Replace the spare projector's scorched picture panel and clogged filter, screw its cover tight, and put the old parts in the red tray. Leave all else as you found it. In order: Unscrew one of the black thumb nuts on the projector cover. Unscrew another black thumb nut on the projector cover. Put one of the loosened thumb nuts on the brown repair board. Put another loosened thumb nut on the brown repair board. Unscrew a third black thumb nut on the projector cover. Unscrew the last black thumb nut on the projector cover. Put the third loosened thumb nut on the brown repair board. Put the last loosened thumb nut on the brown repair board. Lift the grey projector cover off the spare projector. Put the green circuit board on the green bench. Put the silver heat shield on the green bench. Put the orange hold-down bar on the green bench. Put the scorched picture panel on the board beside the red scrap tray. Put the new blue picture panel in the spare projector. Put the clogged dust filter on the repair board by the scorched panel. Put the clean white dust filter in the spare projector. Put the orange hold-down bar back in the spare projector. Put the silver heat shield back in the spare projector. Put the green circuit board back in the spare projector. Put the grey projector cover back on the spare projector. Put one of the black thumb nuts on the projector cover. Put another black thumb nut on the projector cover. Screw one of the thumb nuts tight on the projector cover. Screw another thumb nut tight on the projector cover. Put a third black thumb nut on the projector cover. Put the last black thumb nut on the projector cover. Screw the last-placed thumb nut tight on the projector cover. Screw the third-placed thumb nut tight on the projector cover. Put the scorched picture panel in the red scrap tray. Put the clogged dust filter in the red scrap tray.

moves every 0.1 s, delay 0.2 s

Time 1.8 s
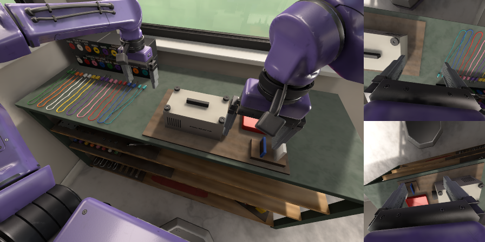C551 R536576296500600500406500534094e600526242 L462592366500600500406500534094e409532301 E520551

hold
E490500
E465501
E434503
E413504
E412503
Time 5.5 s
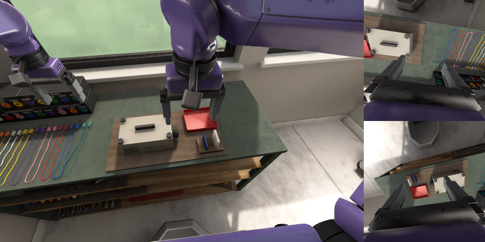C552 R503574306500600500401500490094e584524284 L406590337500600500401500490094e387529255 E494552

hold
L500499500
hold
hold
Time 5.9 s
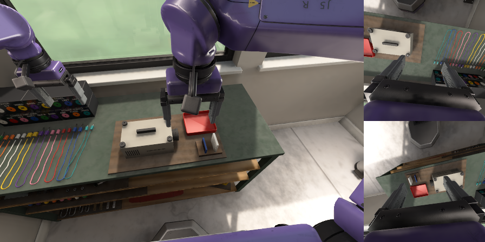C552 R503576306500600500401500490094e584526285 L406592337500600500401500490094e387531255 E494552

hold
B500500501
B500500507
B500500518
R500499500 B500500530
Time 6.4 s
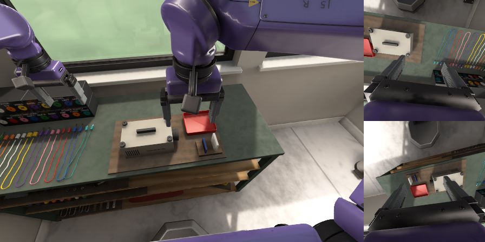C552 R503576306500600500401500490094e584526285 L406592337500600500401500490094e387531255 E494552

L498500499 B500500540
R498499499 B500500550
B500500558
L499499499 B500500566
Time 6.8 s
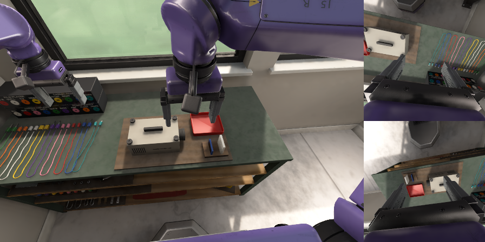C552 R503576306500600500401500490094e583525287 L405592337500600500401500490094e386531252 E494552

R499500500 B500500571
L499499499 B500500576
B500500578
B500500580
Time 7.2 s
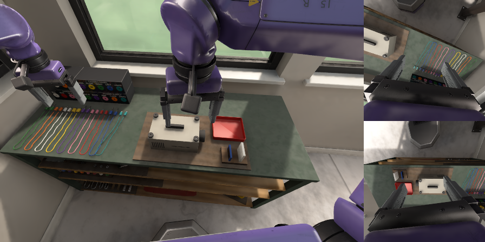C552 R503576306500600500401500490094e582525287 L405592336500600500401500490094e386531251 E494552

B500500580
B500500578
B500500575
B500500569
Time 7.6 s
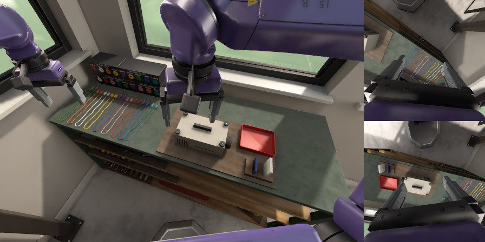C552 R503576306500600500401500490094e582525287 L405592336500600500401500490094e386531251 E494552

B500500563
B500500555
B500500546
L502500500 B500500535
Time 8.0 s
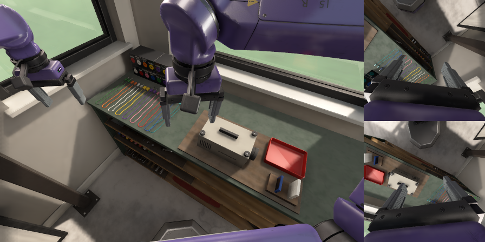C552 R503576306500600500401500490094e583525287 L405592336500600500401500490094e386531252 E494552

R502500500 B500500525
B500500514
L502499501 B504500504
R502500500 B515500500
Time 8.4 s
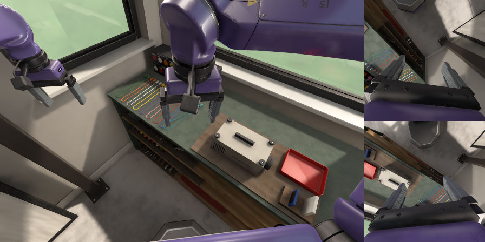C552 R503576306500600500401500490094e584525285 L406592336500600500401500490094e387531254 E494552

B530500499
B541500500
B541500500
B530500500
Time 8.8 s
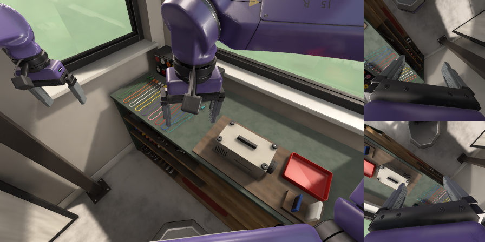C552 R503576306500600501401500490094e584526290 L406591337500600501401500490094e386531260 E494552

B513500499
B502500493
B498500481
L503495489 B498500468
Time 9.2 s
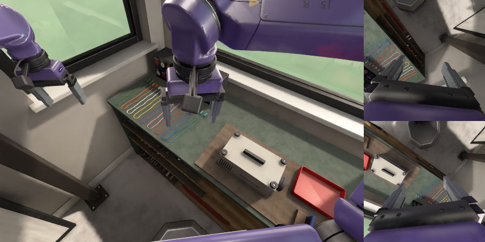C553 R504577304500600498401500490094e586525279 L406593335500600499401500490094e388531249 E494552

L503499501 B499500456
R501503511 B500500445
L500505511 B501500436
R501500502 L501501503 B501500430
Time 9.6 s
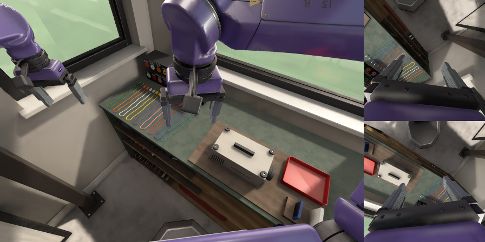C552 R503576306500600501401500490094e586526285 L406591337500600501401500490094e388531260 E494552

R503498494 B500500426
B500500423
B500500422
B500500423
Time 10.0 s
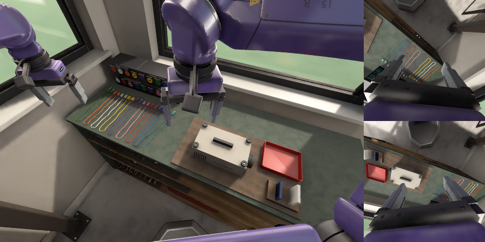C552 R504576306500600500401500490094e587526282 L406592337500600500401500490094e389531259 E494552

B500500427
B500500434
B500500442
B500500451
